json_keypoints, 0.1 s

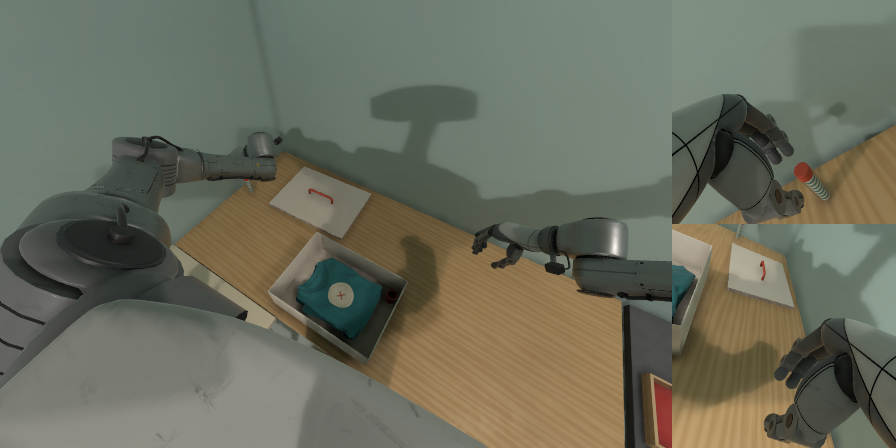R 605 -172 200, -9 5 -99, 50 86 0, 37, tips 14 24 134, 25 78 135, 6 78 135, -11 78 132. L 616 683 140, 6 18 -98, -3 -98 -18, 38, tips 14 -24 134, 25 -78 135, 6 -78 135, -11 -79 131. Base. Head 28 54. Camera 121 36 813, 51 27 -81, 47 -88 0
{"right": {"points": [615.7, -178.0, 319.7, 590.7, -196.8, 200.4, 619.6, -147.1, 200.3], "thumb": [14.2, 24.0, 133.8], "index": [24.8, 77.7, 135.2], "middle": [6.5, 77.6, 135.3], "ring": [-11.2, 78.4, 131.8]}, "left": {"points": [609.3, 662.3, 257.5, 615.4, 654.9, 134.4, 617.3, 712.1, 144.7], "thumb": [14.2, -23.7, 134.0], "index": [24.9, -78.0, 135.4], "middle": [6.5, -78.1, 135.3], "ring": [-11.3, -78.7, 131.4]}, "base": [0.0, 0.0, 0.000], "head": [0.489, 0.943]}

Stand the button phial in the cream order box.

{"right": {"points": [615.7, -178.1, 319.7, 590.5, -196.8, 200.3, 619.6, -146.8, 200.4], "thumb": [13.8, 23.6, 134.2], "index": [24.3, 78.3, 135.9], "middle": [6.5, 78.2, 135.4]}, "left": {"points": [612.4, 668.4, 254.3, 618.0, 661.9, 131.1, 619.4, 718.9, 141.8], "thumb": [14.3, -23.5, 134.0], "index": [24.8, -78.0, 135.4], "middle": [6.5, -78.2, 135.2], "ring": [-11.2, -78.3, 131.2]}, "base": [0.1, 0.1, -0.001]}
